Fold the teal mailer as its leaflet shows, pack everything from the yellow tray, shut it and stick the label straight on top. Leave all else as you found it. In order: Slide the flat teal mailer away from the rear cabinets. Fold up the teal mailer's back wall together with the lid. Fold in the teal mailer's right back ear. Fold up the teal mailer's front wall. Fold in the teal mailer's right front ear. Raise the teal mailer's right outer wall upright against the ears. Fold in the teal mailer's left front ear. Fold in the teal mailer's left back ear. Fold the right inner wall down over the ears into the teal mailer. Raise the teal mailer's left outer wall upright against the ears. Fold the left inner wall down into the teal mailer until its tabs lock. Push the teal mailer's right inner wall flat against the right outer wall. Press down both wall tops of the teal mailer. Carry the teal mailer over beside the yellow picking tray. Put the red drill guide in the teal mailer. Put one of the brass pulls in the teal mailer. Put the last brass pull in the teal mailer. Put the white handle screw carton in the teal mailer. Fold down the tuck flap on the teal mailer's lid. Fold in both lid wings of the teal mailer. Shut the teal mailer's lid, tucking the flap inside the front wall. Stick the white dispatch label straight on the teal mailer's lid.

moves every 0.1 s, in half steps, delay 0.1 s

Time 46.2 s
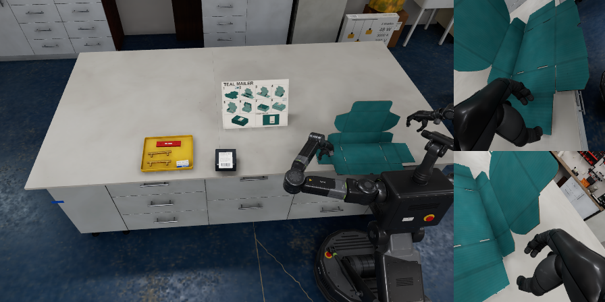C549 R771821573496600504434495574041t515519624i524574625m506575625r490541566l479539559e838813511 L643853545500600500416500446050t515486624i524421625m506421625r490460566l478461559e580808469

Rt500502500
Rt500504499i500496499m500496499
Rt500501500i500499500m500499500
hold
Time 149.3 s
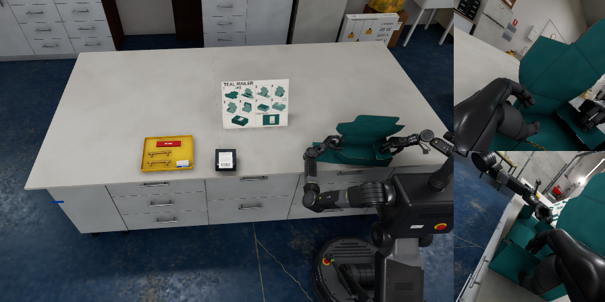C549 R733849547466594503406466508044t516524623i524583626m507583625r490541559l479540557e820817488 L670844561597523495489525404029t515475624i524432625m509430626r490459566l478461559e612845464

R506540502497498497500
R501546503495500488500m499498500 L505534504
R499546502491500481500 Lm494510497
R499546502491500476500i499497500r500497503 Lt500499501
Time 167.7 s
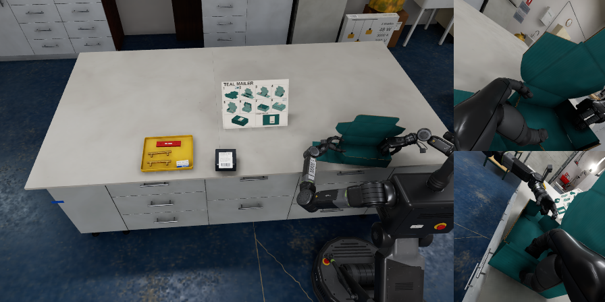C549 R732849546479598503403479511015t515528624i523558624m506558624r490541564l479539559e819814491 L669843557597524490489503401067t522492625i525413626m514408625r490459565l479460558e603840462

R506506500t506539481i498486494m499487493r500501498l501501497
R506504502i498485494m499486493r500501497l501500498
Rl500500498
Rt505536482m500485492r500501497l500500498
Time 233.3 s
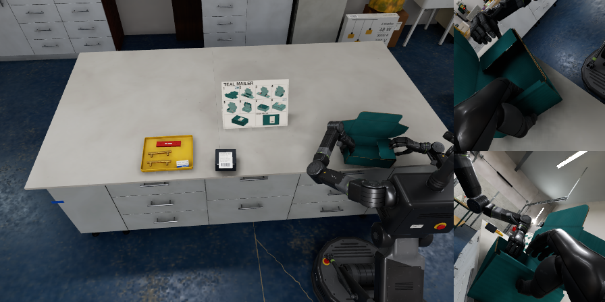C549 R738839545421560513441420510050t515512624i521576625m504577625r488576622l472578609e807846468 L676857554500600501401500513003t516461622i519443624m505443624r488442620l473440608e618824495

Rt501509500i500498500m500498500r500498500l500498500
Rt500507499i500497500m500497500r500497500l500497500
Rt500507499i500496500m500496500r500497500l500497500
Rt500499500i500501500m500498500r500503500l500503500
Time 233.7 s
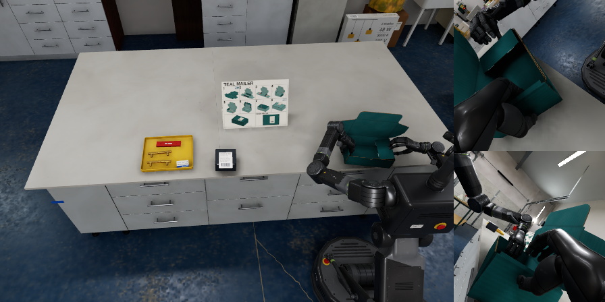C549 R738839545421561513440420510042t515519624i521575625m504577625r488573622l472575609e808846468 L676857554500600501401500513003t516461622i519443624m505443624r488442620l473440608e618824495

Ri500502500
hold
R494504505498498493500t500498500 L503528499
R488510505496496478500 L503538497
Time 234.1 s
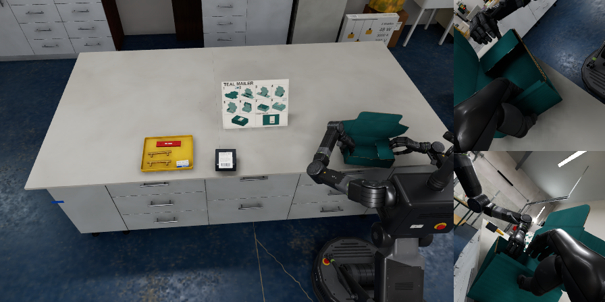C549 R738839545421560513440420510042t515518624i521575625m504575625r488576622l472578609e808846468 L676857554500600501401500513003t516461622i519443624m505443624r488442620l473440608e618824495

R485514508494494465500 L503544497
R485516508494494458500
R486518506494496458500t500501500
R486522504494500458500 L501532496497500501500
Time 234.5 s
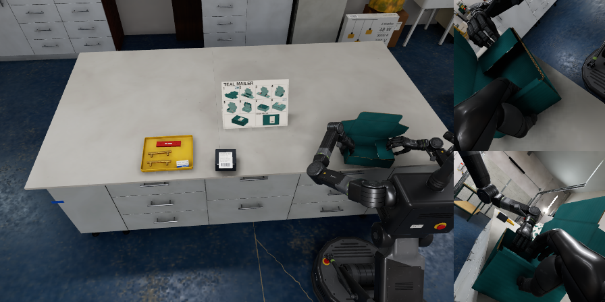C549 R736842546434575508426434510044t515516624i521575625m504575625r488576622l472578609e811840473 L676858554500600501401500513003t516461622i519444623m505443624r488442620l473440608e618825494

R488524505494500458500t500501500i500495500m500495500r500495500l500495500e505474531
R490528505494500458500m500499500
R491530503496500459500t500502500i499500500m500501500r500495500l500495500
R493534502496500459500t500509499i500500499m500501500
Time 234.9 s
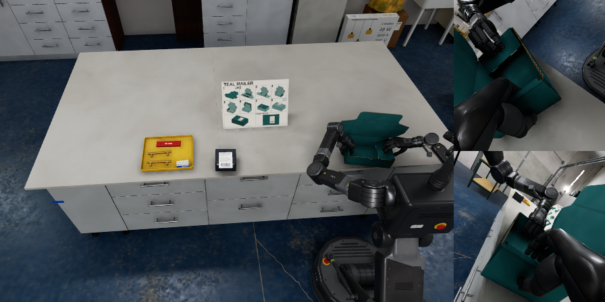C549 R735847546459591504410458512041t515516624i521572625m504572625r488572622l472574609e813834480 L676858554500600502401500513003t516461622i519444623m505443624r488442620l473440608e618825494

R495534503495500463500t501510499i500499500m500498500r500498500l500498500
R497534503495500469500i500496500
R501526503496500478500t501508499i500496500m500497500r500498499l500498500
R504516501t500509498i500495499m500497499r500498499l500497500
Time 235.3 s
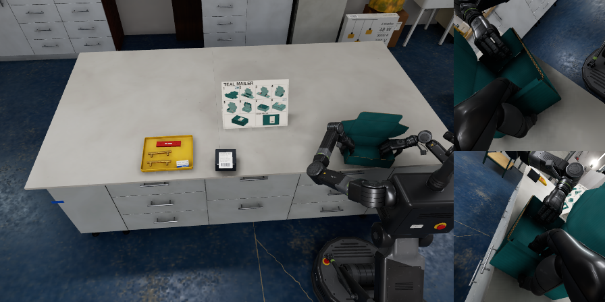C549 R735854546483598502402483513035t515521624i521572625m504572625r488570622l472571609e811830486 L676858554500600501401500513003t516461622i519444623m505443624r488442620l473440608e618825494

R504506501t500510498i500495499m500497499
R504504501500500500500t500510498i500495499m500497499l501497500
R504502501t501510499i500495499m500497500
R504502501t501510498i500495499
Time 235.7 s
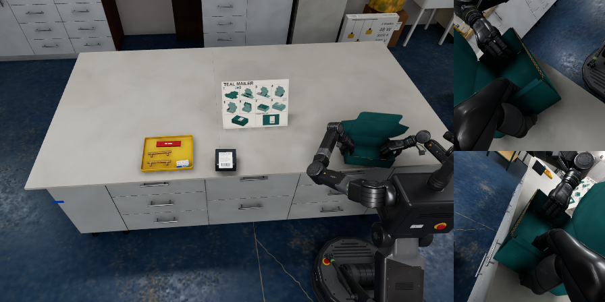C549 R736856546488599501402488513026t515527623i521568625m504569624r488568621l472568609e811830486 L676858554500600501401500513003t516461622i519444623m505443624r488442620l473440608e618825494

Rt501511498i500494499m500497500r500499500l500498500
R501502503t501511498i500493499m500496500l500498500
R501500503t501512497i500493498m500496499l500498500
R504500501t501513496i500493498m500496499r500499500l500497500
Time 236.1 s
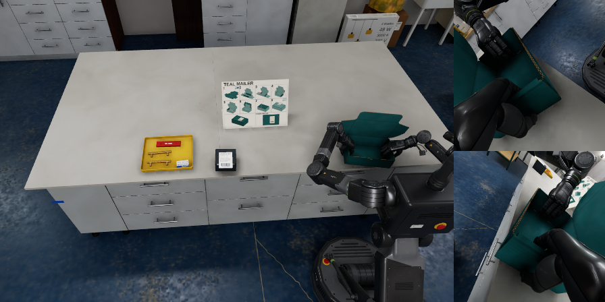C549 R737856545488599501402488513018t515531623i521563624m504565624r488568621l473566609e812830486 L676858554500600501401500513003t516461622i519444623m505443624r488442620l473440608e618825494

Rt501514496i499493498m500496499l500497500
Rt502513496i499493499r500499500
Rt502513496m500497500r500499500l500498500
Rt502515495i500494498m500497500r500498500l500498500
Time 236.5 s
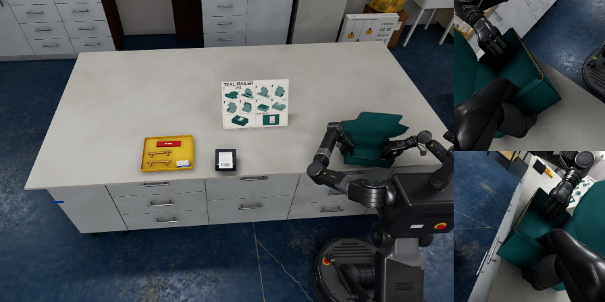C549 R738856545488599501402488513008t515536622i520558623m504560623r488567621l473563609e812830485 L676858554500600501401500513003t516461622i519444623m505443624r488442620l473440608e618825494

Rt502517494i500493498m500497500l500497500
Rt502518493i500492497m500497499r500498500
Rt502519493i500491497m500496499r500498500l500498500
Rt503521492i500490497m500495499l500498500
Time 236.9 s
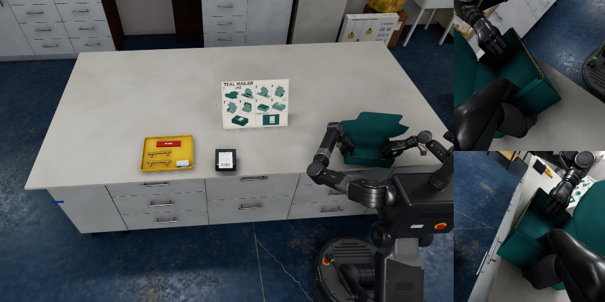C549 R738856545488599501402488513005t515537622i521557624m504558623r488564621l472560609e812830485 L676858554500600501401500513003t516461622i519444623m505443624r488442620l473440608e618825494

Rt503522491i499489496r500498500
R493500502500498500500t503524490i499488496m500494498r500498499l500498500
R492506504498498487500t503525489i499488495r500498499 L503528497
R491512503495498475500t503526488i500487495m501494497r500498500l501498499 L503522499
R490524505495500469500t503527488r500499500l501498499 L503518499
R491534503497500470500t503528486i499487494r500499500 L504514499
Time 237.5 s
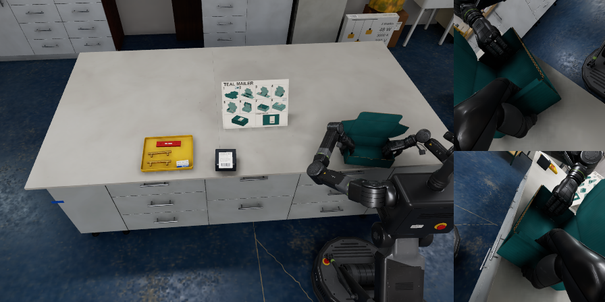C549 R738856545496600500401496512004t515537623i521556624m504556624r488561620l472558609e811828488 L676858554500600501401500513003t516461622i519444623m505443624r488442620l473440608e618825494

R493534502498500480500t503530486i499486494r500498500
Rt504531485m500494498 L504514499
Rt504532484i499486494r500498500
Rt504533483r500498499
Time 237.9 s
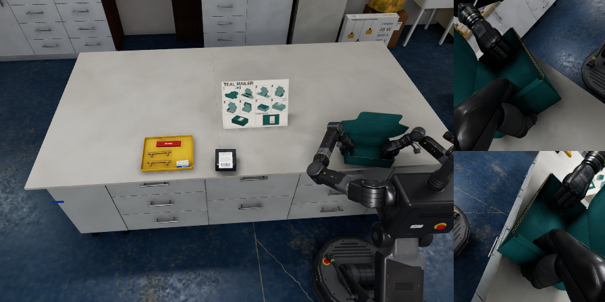C549 R738858546510600499401510513003t516536623i522554623m505555623r488559620l473556608e808826492 L676858554500600501401499513003t516461622i519443623m505443624r488442620l473440608e618825495

Rt504534482i498485494r500498499
Rt504535481i499485493m500494497r500498500
hold
R500516500498500506500t502519493i500492497m500497499 L504510499t502482493i501508497m500504498r500501500
R502504501499500516500t501500500i501500500m500500501r500501500 L505504497t500501500i500501500m500501500r500501500
R503500503500500519500t500499500i501501500m500501500r500502499l500501500 L505500497i500499500m500499500r500499500l500499500
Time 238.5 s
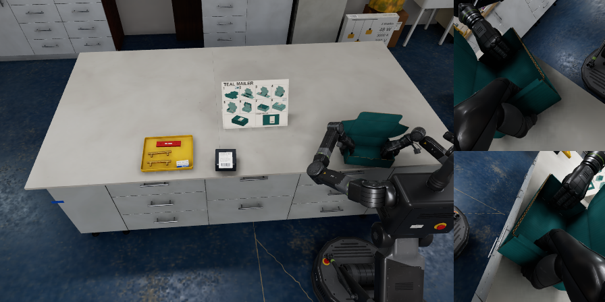C549 R738858546507600499401508513004t515536623i520555623m505555623r488557620l473556608e808826492 L676858554500600501401499513004t515462622i519443624m505443624r488442620l473440608e618825495

R502500501t500499500i500502500m500502500r500503500l500502500 Lt500501499i499498500m500498500r500498500l500498500
Rt500499500i500502500m500502500r500503500l500503500 Lt500500499i500497500m500497500r500496500l500497500
R499498497501500503500t500499499i500503500m500503500r500504500l500504500 Lt500501499i500496500m500497500l500496500
R501494498501500509500t500498499i500503500r500502500 L499494496500500494500t500501500
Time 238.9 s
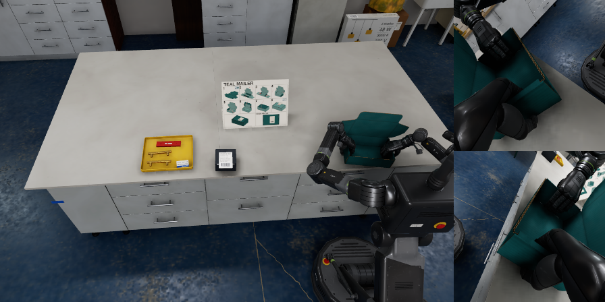C549 R738858546501600499401501513009t515533624i520557623m505558623r488560620l473559608e810828489 L677858554499600500401499513009t515465622i519442623m505441624r488440620l473438608e618825495

R503486499503500518500 L497486497497500482500i499497501
R505478497502500526500i500500501r500499500 L494478498496500474500i500500501
R505476497503500530500i500499500 L494476500497500470500i500502500
R505476497504500533500t500499501i500501501m500502501r500501501l499505500 L494478498498500468500i500503499
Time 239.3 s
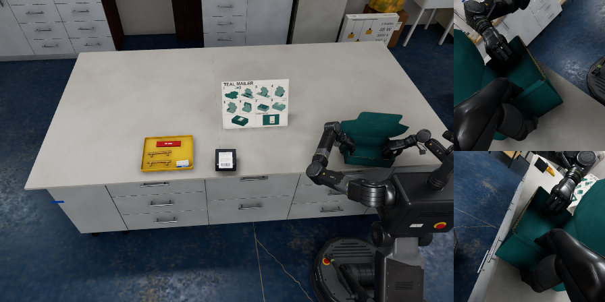C549 R738856546488599501402488513013t515531623i520559624m505559623r488561620l473561608e812829487 L677856554512599498402512513013t515467622i519439624m505439624r488439620l473435609e618826493

R505480497505500537500i500503501m500503502r500503501l499505501 L494478500495500463500
R505482497505500539500m500503501 L492480500494500460500t500499500i500501500
R505482497504500541500 L494482500494500458500
R504484499503500537500i500501500 L496484499497500463500
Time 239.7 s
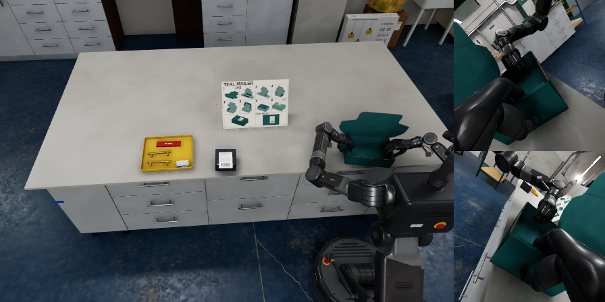C549 R738852546464593504408464512017t515530624i520562625m505562625r488563621l472566609e815832480 L677851554536593495408536513012t515467622i519441624m505439624r488438620l473435609e617828491

R503486499503500530500 L497488497496500472500
R501492498502500520500 L499490497498500480500
Rt500501500 Lt501498499l500501500
Lt501497499
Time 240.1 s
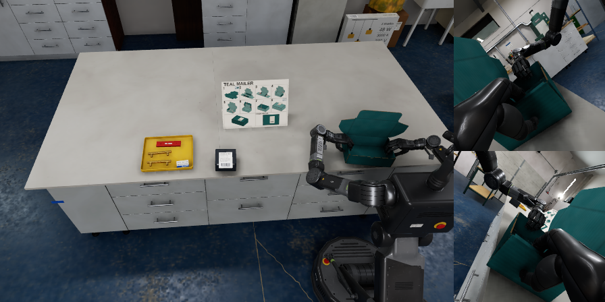C549 R738849546447585506416447511019t515529624i520562625m505563624r488564621l472566609e814836475 L677849554552585493416553511013t515468623i519441624m505439624r488438620l473435609e618831489

R499498497t500502500
Lt500495498
Rt500503500 Ll500501500
Lt500494498
R499500497501500496500t500497500i500506500m500506501r500506501l500505500 L501500498501498503500t500502500i501492501m500493501r500493501l499495500
R498502499500500492500t501496500 L501502498501498509500t500504501i501491501l499493501
R498504499500500487500t501496500l500505500 L503504497500498513500t500506502i502492501m499493501r500494501l500492500e489492501
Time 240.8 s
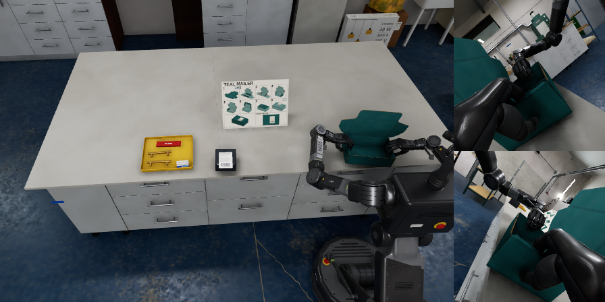C549 R738849546448585506416448511020t515528625i520563625m505564625r488565621l472567609e814837475 L677849554552585493415552511015t515468622i519440624m505438624r488437621l473435609e618831489

R498504499500500485500i501502500m499502500 L503504499502498515500t500506502i501496501r500497500l500496500
R500490500498498479500t500499500 L500490500502498520500r500498500l500499500
R501464504497498470500 L499464502504498528500
R504442508496500465500i500501500 L498442506504498535500
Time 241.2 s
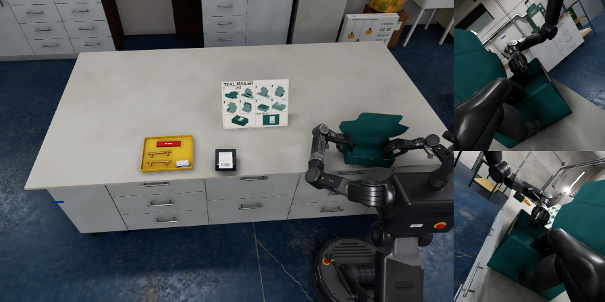C549 R738850546457590505411457511029t516525625i521568625m504569625r488569622l472572609e815834478 L677850554543590495410543511029t515475624i520431625m504431625r488431621l473427609e617830490

R506434508498500468500 L498436508502500532500
R515448505499500477500 L489448507502500521500
R525472500499500489500 L475470505501500511500
R526496496 L473496500
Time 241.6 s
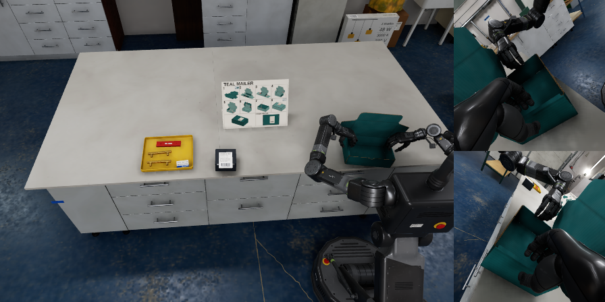C549 R740839548476597503403476511030t515524625i521569625m504569625r488570622l472572609e816824487 L675839556524597497404524511030t515476624i520431626m504431625r488430621l472428609e615821495

R516510495 L484512499
R505520497 L494520498
R501524498 L501522498
R498530499 L501530498
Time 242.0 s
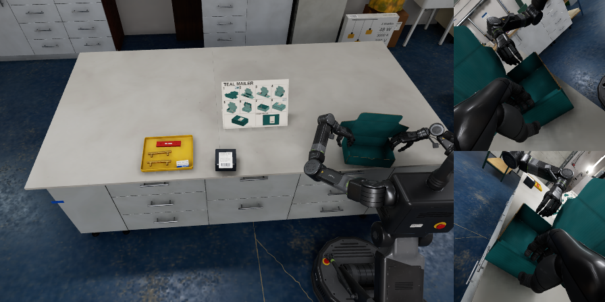C549 R744840548477597503403477511030t515524625i521569625m504569624r488570622l472572609e818824486 L672840556523597497403523511030t515476624i520431626m504431625r488430621l472428609e614821495

R500538500 L501538498i501499500
R501540498m501500503 L498540499i501499500m500500502
Ri500500501 Lm500499504
Rm501500504
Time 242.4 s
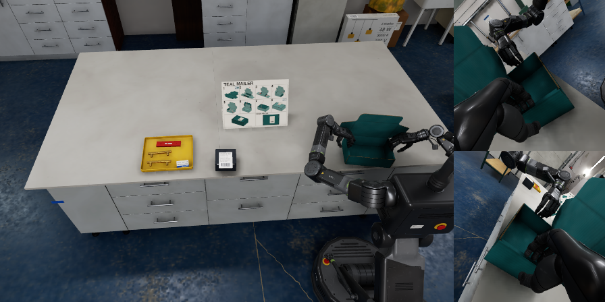C549 R744841548475597505404475511030t515524625i521569625m504570622r488570622l472572609e818825485 L672841556525597499404525511030t515476624i521432625m504431622r488430621l472428609e614821494

Rm501500505
Li501498501m500499505
R500536500m500500505
Rm500500505 Lm500499506
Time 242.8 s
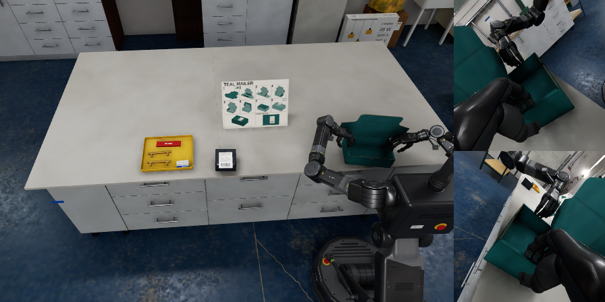C549 R744841548474596506404474511030t515524625i521569626m504570623r488570622l472572609e818825484 L672841556526597499404525511030t515476624i521431625m504431623r488430621l472428609e614822494

R500532500t500503500i500497500m500500504r500497500l500497500 L498532499t500497500i500502500m500499504r500502500l500503500
R499508497m500497502e494500505 L498508499m500502503r500503500
R494482498t500504499i500497499m500501501e491492514 L503482499t500496499i499503499m500498501
R477478501494500492500t500511497i500493498m500498500 L520478498498502508500t501489497i499507498m500501500
R461484503498500493500t500511497i500493498m500498499r500499500l500499500 L535484494500502506500t501487497i499508498m500503499r500501500l500502500
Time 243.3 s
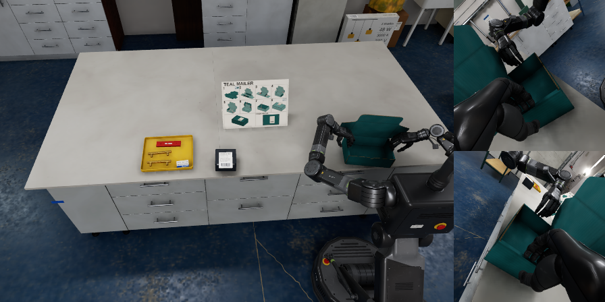C549 R744840548476597503404476511025t516527624i521567626m504568625r488567622l472569609e817825485 L672840556524597497403524511026t515473624i521433625m504432625r488433621l473430609e614821495

R467514498t501514496i499492498m500496499 L530514491t501483495i500509498m500505499
R485542495t499494502i500503501m500499501 L515540492501500503500t499507502i500497501m500500501
R497560497t499494502i500503501 L501560496t499507502i500496501m500499500
R497572497t499487504i500506502m500500501 L503574499t499516505i500494502m500500501
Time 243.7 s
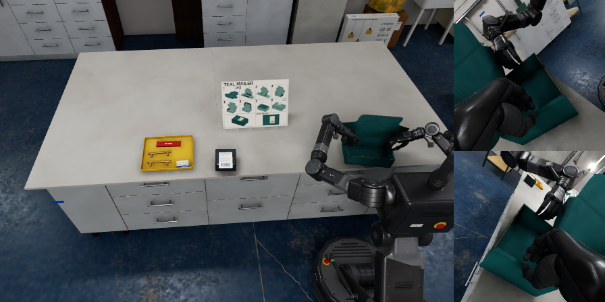C549 R739840548479598503403479512008t516539621i521560624m504566625r488566622l472569609e814825488 L677840556521598498403521512006t516458620i521441623m504435624r488434621l473432609e616821496

R496574501t500483506m500499500 L503556503t500511503
R498504508498500499500t500475509i500503501m500501500r500502500l500501500 L498504508t500508502 B500500500
Rt500492502i500502500m500501500 Lt500501500
Rt500501499 Lt500497499
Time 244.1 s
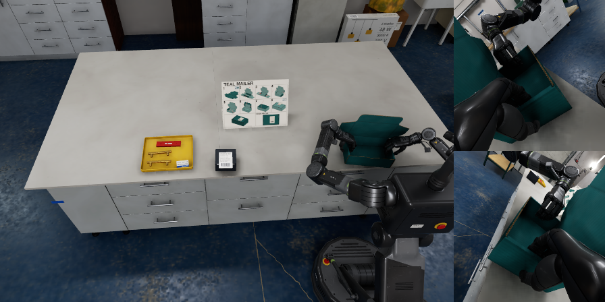C549 R739848548479598502403479512026t515525625i521566626m504566625r488566622l472569609e814827486 L677850555520598497403521512026t515475625i521435625m504434625r488434621l473432609e617825494

hold
Rt500503499
Rt500502500i500499500m500499500r500499500l500499500 Li500501500m500501500l500501500
R498510499t500504499r500497500l500498500 L500504500t500497500i500502500r500502500
